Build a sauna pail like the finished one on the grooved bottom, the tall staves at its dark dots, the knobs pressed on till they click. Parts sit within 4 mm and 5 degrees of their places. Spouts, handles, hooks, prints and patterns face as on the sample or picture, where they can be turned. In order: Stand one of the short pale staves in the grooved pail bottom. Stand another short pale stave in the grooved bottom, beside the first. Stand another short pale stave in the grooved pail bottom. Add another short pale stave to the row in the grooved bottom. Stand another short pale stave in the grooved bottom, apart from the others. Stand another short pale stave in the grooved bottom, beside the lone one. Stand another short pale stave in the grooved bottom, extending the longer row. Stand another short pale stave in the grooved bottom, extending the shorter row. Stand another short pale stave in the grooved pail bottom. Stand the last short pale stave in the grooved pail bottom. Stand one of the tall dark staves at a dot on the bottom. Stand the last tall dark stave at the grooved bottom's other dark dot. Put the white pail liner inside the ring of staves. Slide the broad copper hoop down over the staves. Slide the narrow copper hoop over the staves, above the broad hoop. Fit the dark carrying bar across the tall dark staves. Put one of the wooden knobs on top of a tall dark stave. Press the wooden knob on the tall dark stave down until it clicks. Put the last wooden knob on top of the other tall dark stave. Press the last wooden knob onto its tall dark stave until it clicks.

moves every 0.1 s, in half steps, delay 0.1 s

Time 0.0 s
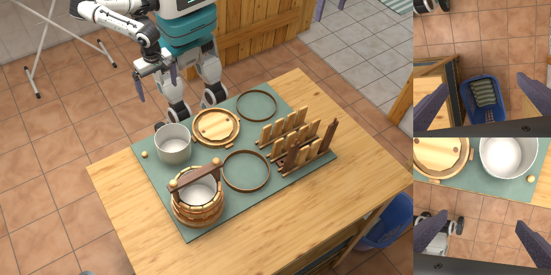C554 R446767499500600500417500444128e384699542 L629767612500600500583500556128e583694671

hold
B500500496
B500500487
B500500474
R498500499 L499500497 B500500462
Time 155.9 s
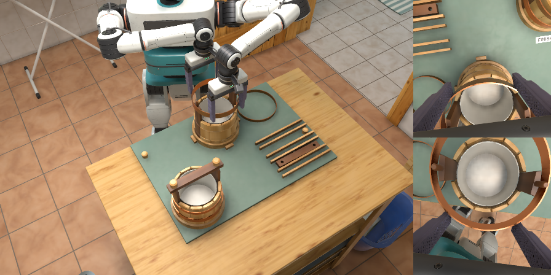C554 R490768508499600502414500449113e416705496 L510767473500600498414500449113e566691523

R506564489498500499500e507528492 L492568512506500502500
R507550487502500501500 L494560511509500503500
R507536486503500503500 L494552511511500506500
R507526486503500503500 L492540510511500506500
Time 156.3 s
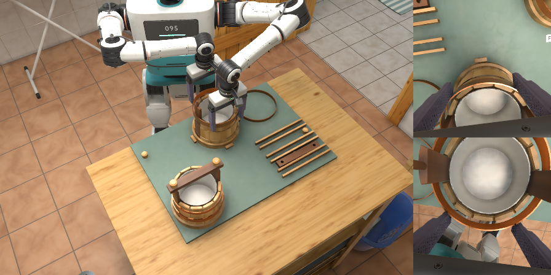C554 R490782508498600504414500450113e417711494 L511783472499600501414500449113e567696519

R507520487502500501500 L494530511511500504500
R505512487 L492520512
R505508487 L492512512503500503500
R508506490492500504500 L493506514501500504500
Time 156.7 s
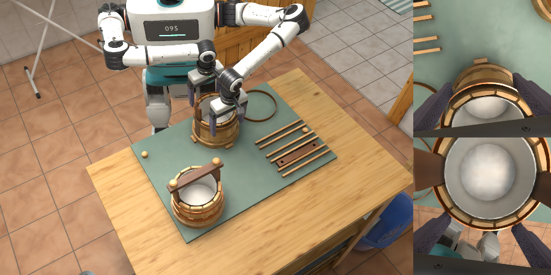C554 R490787507496600507414500450113e418714494 L511789472497600504414500449113e567700516

R509506493488500504500 L494502517495500507500
R505508493485498501500 L494500517494500506500
R503508492485498499500 L490498516492500504500e514502514
R500510489487500495500 L487498512492500499500e507504505
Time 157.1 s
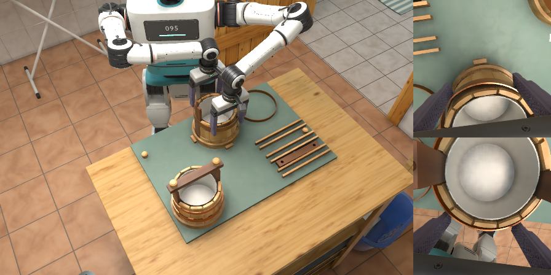C554 R490789508493600501414494449113e421713495 L511790473494600498414494449113e570700519

R503512486486500491500 L488498510493500495500e497502497
R504510484490498488500 L488498509498500493500e487496489
R505506485495498485500 L491500507501500490500
R507504486499500485500 L493504508506500489500
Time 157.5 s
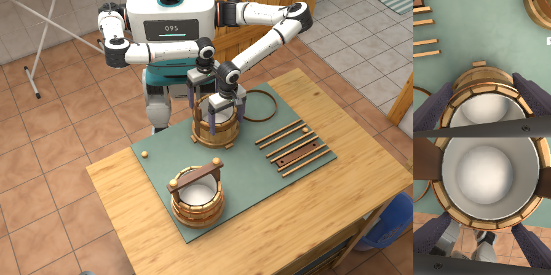C554 R489791508498600495414496450113e419713494 L510789473500600492414496449113e570700519

R511502487502500488500 L497506509510500491500
R511500487504500495500 L497510509511500500500
R508500488504498501500 L496514511509500505500
R508504488 L493516514508500507500
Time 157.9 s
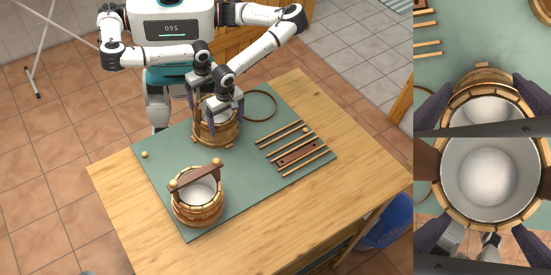C554 R490793507504600498414502450113e415715493 L510790472505600495414502450113e566699516

R507508486496500499500 L490518516508500507500
R509514482494500498500 L487522519510500508500
R510518478494500498500 L486528522512500508500
R513516477 L485526524512500508500
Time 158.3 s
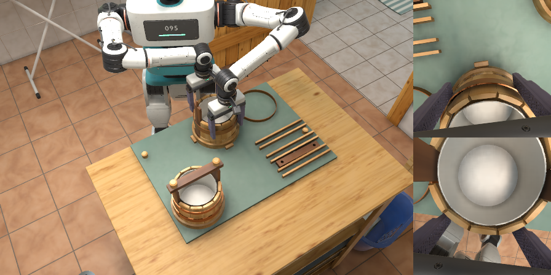C554 R490795507501600499414501449113e416716493 L511794472502600498414501449113e567702515

R513510477 L484520528
R513504477493500495500 L482512527511500506500
R513498475
hold
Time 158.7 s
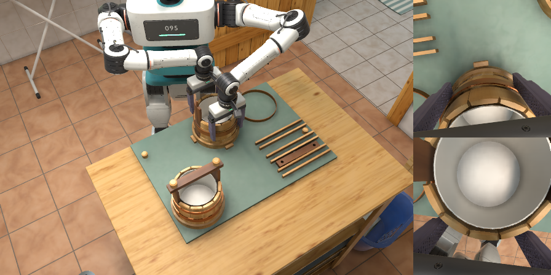C554 R490798508500600499414500449113e417718493 L510797473500600500414500449113e567704514

hold
R513502475 L482510526
R513508475 L482518526
R513514475 L484524526511500506500
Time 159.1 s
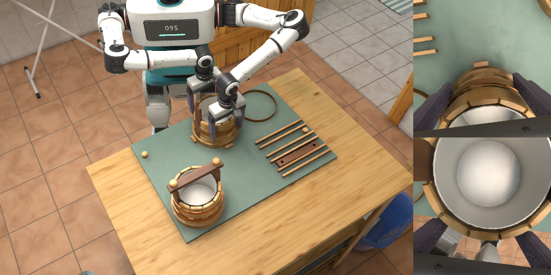C554 R490798508500600499414500449113e417718493 L510797473500600500414500449113e567704514

R513516475495500496500 L484528526
R514516473 L485528524
R513516475 L484528526
R511516474 L482528526
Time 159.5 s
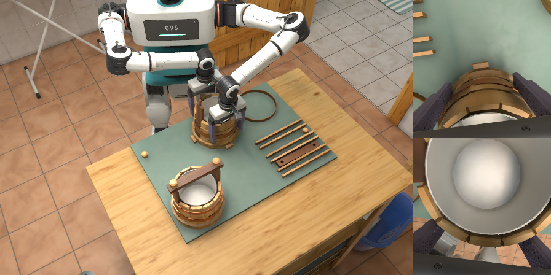C554 R490802508499600499414498449113e419719493 L511801473499600499414499450114e568706514

R511518474 L482528526513498505500
R513514475 L485526524
R511514474498500495500 L482524526
R511514476 L482524526
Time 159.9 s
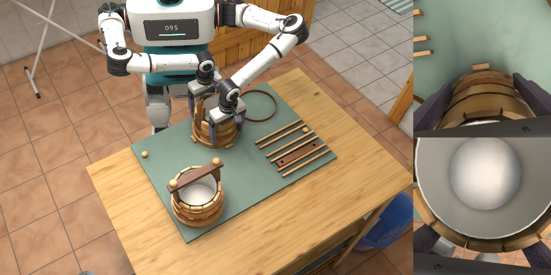C554 R490804508499600499414499449114e419721493 L511804473500600501414500450114e567708513

hold
R511512476
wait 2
R505506485499500497500 L488514517505498504500
R501502492501500498500 L493508508499498502500
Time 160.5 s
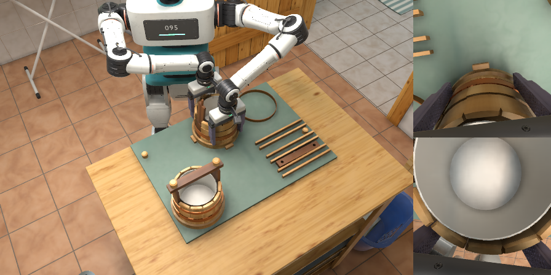C554 R490805508499600500414499449114e419722493 L510804473500600501413501450114e567708512

R499500497 L495504502499498502500e508510503
R497498501499500497508 L498502499501498503508e508518501
R494494506 L502500494e504512499
R492492510 L504496489
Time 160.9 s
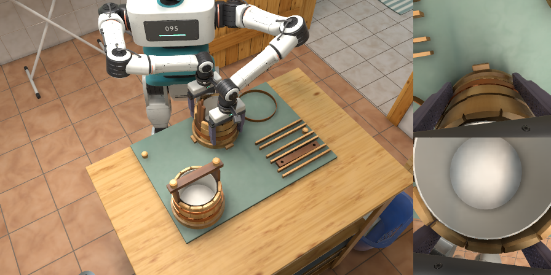C554 R490805508500600500414500449112e418722492 L511804473501600500413500450113e568709513

R495486509 L503486492
R499476504 L503474499
R500454500 L500452500
R500430500 L500430500
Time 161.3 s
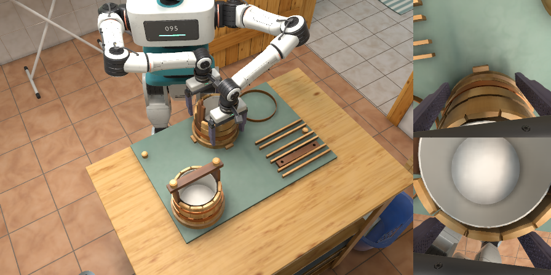C554 R489801509500600500414500449122e417720492 L511801471500600500414500449122e568709513

R500408500 L500408500
R500394500e493444513 L500394500
R500390500e496442516 L500390500501500498500
R500392500e498450516 L500392500
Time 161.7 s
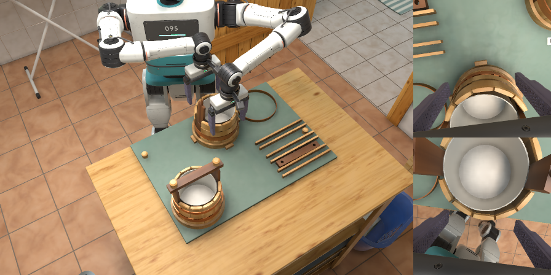C554 R489781509501600500414500449122e415710494 L511781471499600500414499449122e569701518

R500406500e500458517 L500404500
R499422502 L500422500
R500446500 L500446500
R500468500 L500470500
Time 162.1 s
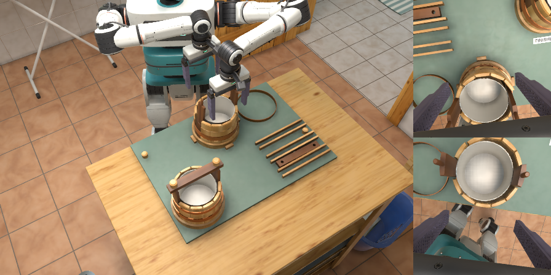C554 R489760509501600500414500449122e415700498 L511760471500600500414500449122e567694521

R500488500 L498488499
R500498500
L500500500
hold
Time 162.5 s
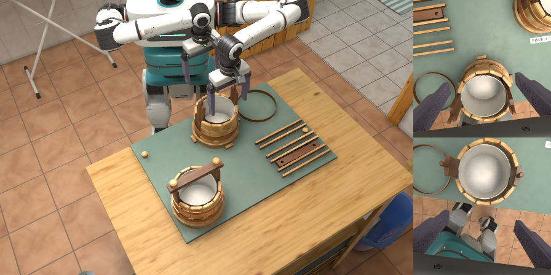C554 R489755509500600500414500449122e415698499 L511755471500600500414500449122e567693521

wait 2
L506502500500506500460
L515502501498514499460
L527500501498528499460
L542500502498542499500e529510521
